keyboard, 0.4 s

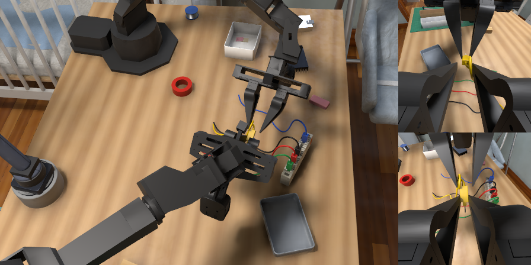R 40 695 477, 34 63 70, 90 0 -44, 11. L 59 690 512, -36 57 -74, -90 0 44, 22. Camera 833, -6 81 59, 100 8 0

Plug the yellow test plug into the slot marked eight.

R> d1 s2 x2 L> a3 r6 s10 x1
